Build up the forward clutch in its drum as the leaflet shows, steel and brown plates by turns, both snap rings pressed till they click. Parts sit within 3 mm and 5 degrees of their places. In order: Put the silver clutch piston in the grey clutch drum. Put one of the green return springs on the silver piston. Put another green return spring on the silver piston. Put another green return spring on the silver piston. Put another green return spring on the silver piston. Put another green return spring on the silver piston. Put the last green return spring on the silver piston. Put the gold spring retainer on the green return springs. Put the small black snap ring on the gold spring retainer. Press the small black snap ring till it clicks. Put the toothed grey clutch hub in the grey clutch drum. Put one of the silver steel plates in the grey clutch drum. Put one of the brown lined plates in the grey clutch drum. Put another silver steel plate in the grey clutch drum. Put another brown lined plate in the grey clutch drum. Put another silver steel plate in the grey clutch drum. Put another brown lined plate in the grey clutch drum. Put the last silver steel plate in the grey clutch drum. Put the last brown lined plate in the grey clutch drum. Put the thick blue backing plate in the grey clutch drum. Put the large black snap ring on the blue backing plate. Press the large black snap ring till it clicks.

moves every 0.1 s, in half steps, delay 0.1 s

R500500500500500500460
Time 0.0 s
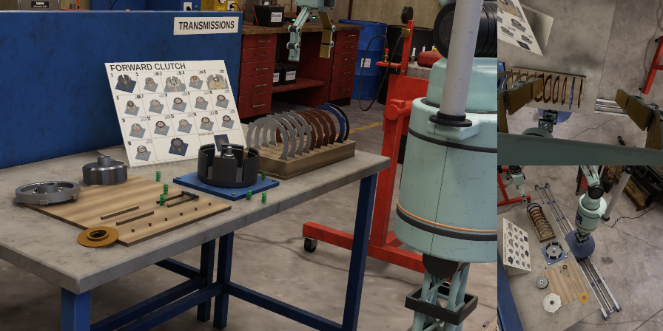C516 R554573812500600500559500581176e590396748

R488502487500500500460
R471506467500500500460
R449510443500500500460
R434514427500500500460
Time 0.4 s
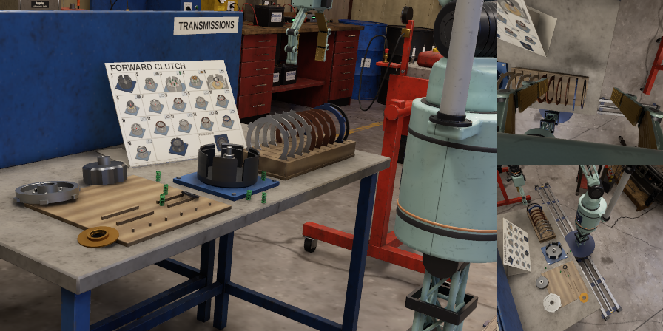C516 R548574806500600500559500581145e587396745

R428514419499500498460
R426514416497500500460
R424514417498500501460
R424516417497500502460
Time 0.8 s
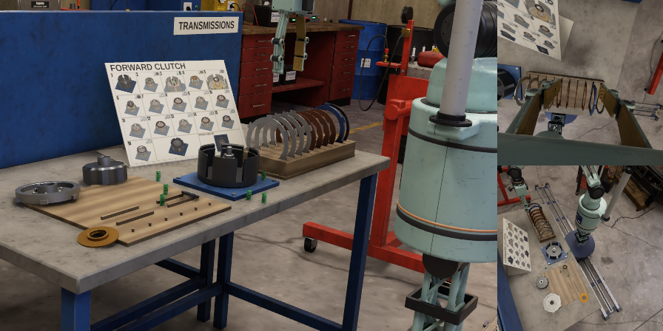C516 R532577789502600501559498581087e576396737

R426516416496500501472
R424516417
R424516417496498501500
R425514418
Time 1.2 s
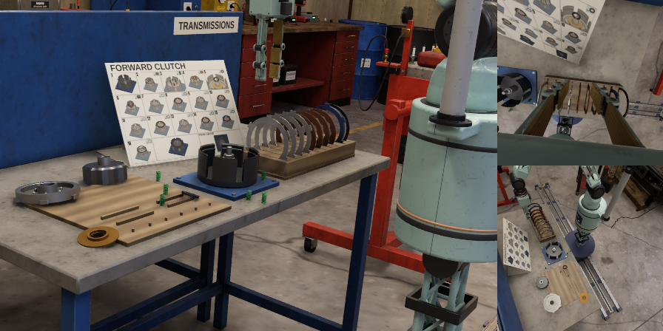C516 R514581769503600500558498581059e564398729

R424514417496500501500
R424514417
R424516417
R424516417494500502500
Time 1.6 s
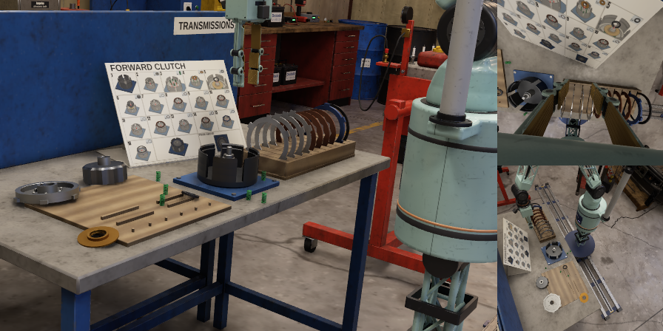C516 R500584753504600500559498581059e553401720

R425516418
R425516418496500501500
R424516417
R424514417496500501500
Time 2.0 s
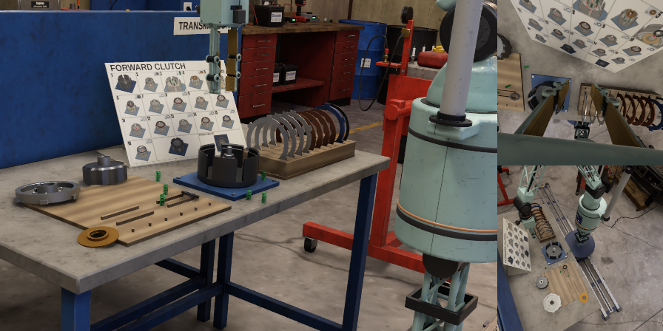C516 R484587736506600499559498581059e541405710

R425514418
R424516417
R423516415
R424516417496500501500
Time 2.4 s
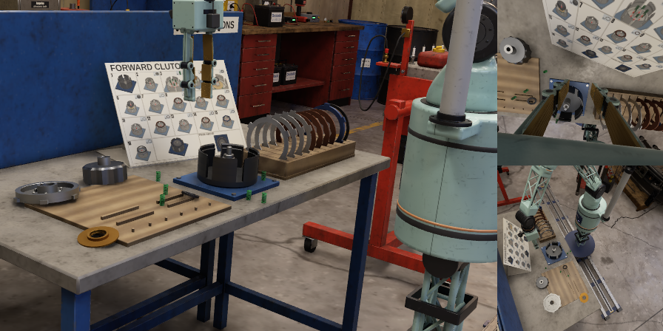C516 R469590718506600498559498581059e531411700

R424516417
R424516417494500502500
R424514417
R425516418496500501500
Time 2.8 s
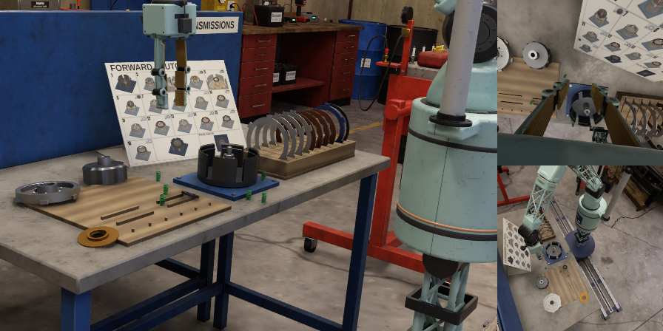C516 R453593700508600496559498581059e520418690

R424516417
R424518417
R424516417497500502500
R424518417
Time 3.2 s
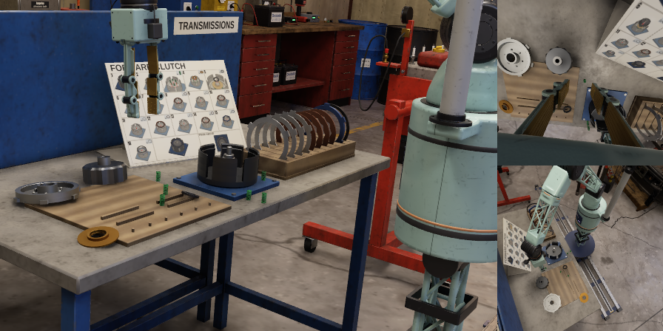C516 R437597682509599496559498581059e511427680

R424520420497500502500
R425522418496500501500
R425524418
R424526420
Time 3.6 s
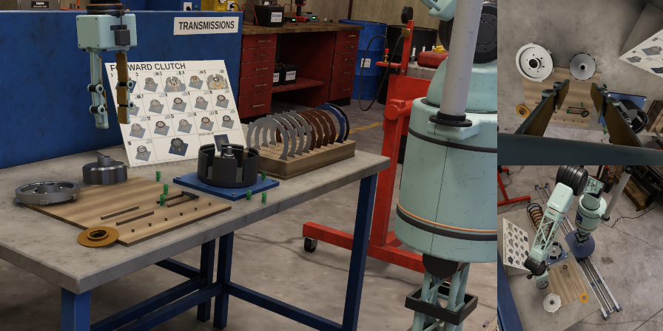C516 R419602663511599495559498581059e501439670

R425528418495500504500
R425534421
R426540423
R430546425
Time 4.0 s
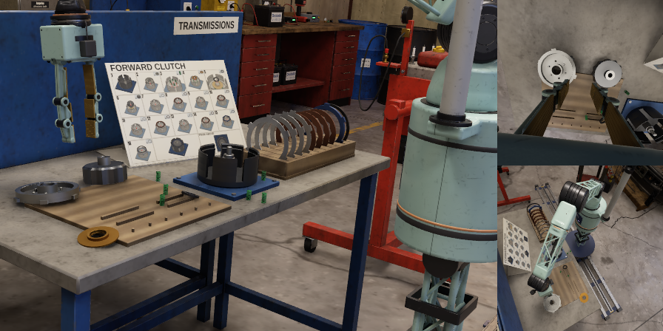C516 R406608648511599494559498581059e492455660

R439556433498500504500
R447564445
R464560464
R481548484
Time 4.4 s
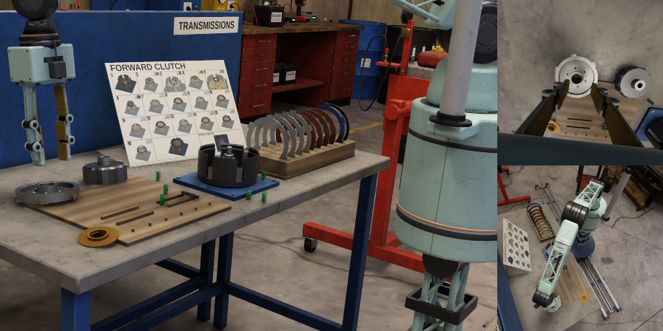C516 R395620636512599494558498581059e484473652

R493530498
hold
hold
R501500502498500501500
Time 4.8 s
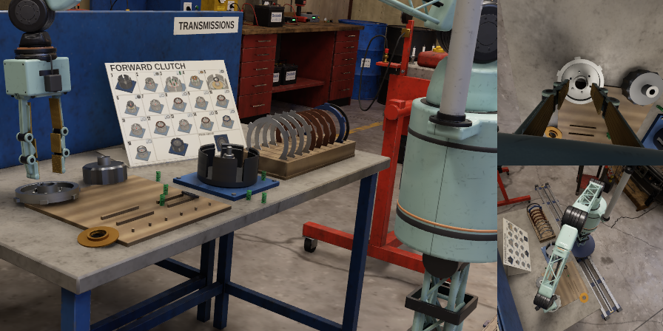C516 R394624635510599493558499581059e484474652

hold
hold
R500502500
R501520502
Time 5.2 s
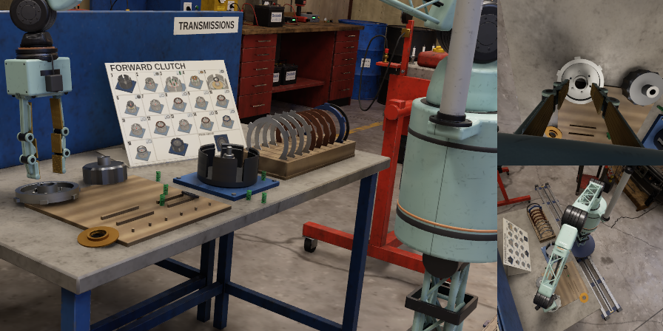C516 R394624635510599493558500581059e484474653

R503538500
R503544500
R500532500
R500514500
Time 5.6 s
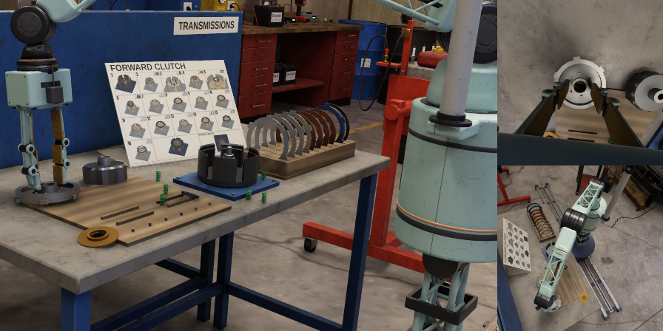C516 R395631635510599493558500581059e482479653

hold
hold
R498500501500500500476
hold
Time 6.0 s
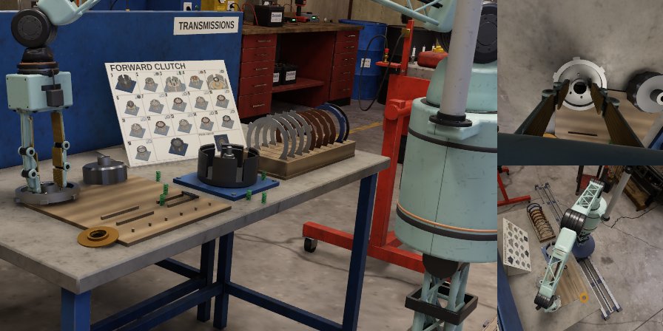C516 R395632636510599493558500581059e482479653

hold
hold
hold
hold
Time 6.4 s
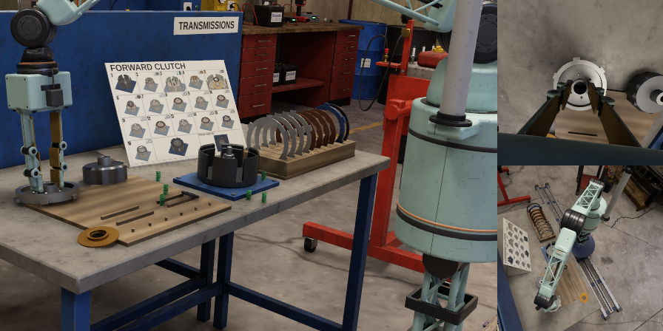C516 R395632636510599493558500581044e482479653

R502496499
R504474502
R513446508
R539428523
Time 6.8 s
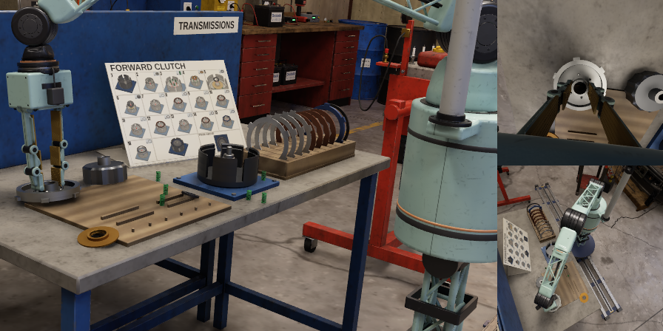C516 R397625637509599493558500581044e483475653

R567428537501496502500
R587442548501494502500
R595452552503492500500
R596468553503492498500
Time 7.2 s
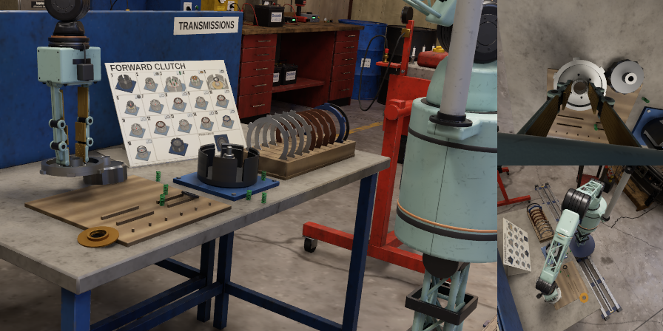C516 R413616646505600493555503583044e494450658

R598472552505492496500
R596476553503492498500
R599480554503492498500
R599480554503492498500
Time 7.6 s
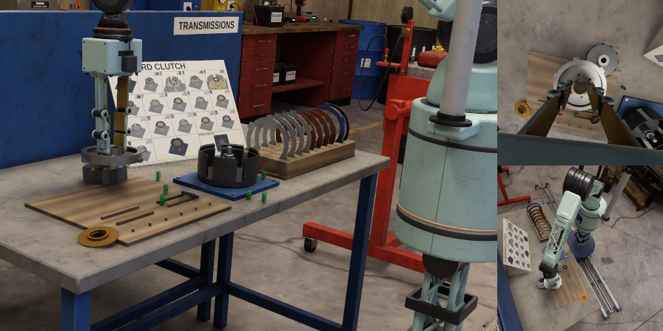C516 R433611657502600495551503586044e505434664

R597480555504492499500
R597480555504492499500
R599482554503492498500
R599482554503492498500
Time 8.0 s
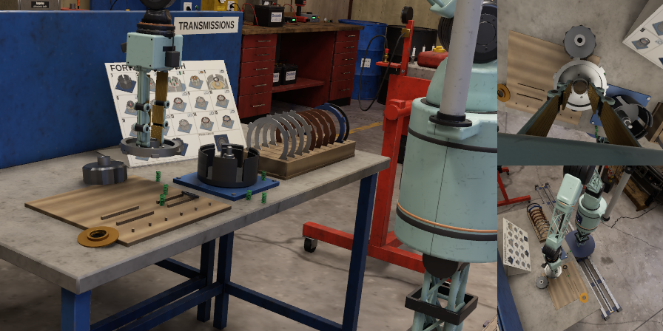C516 R454607668499600498545503589044e515421670

R597482555503492498500
R597482555504492499500
R596486553504492499500
R599490554504492499500
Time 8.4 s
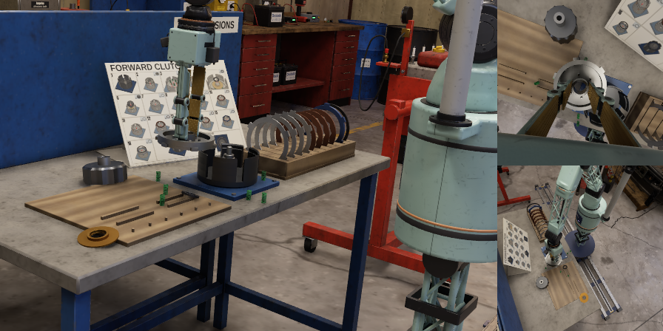C516 R475604680496600499540502592044e526412677

R598494552503494498500
R591504550503496498500
R576516543502496496500
R547526527
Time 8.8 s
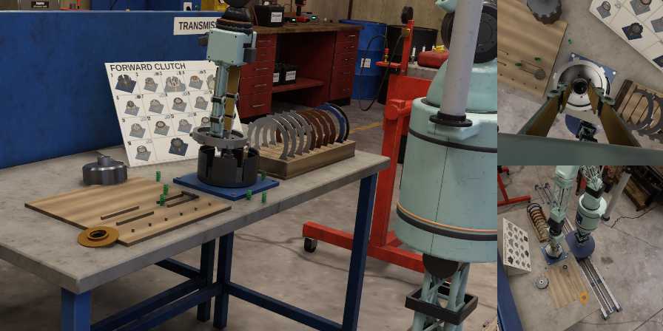C516 R494605691494600501536502593044e531407685

R521528512
R501520502
hold
hold
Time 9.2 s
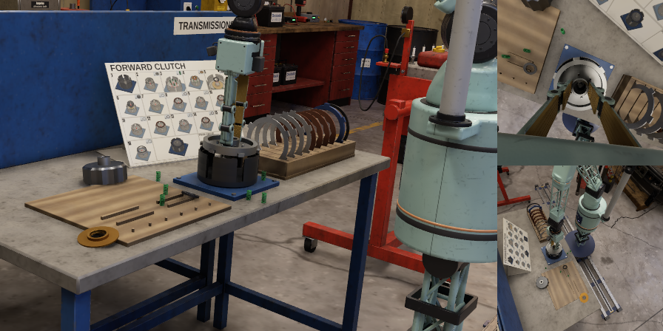C516 R497610692497600501536500593044e528411687

R500496500
hold
R500498500
hold
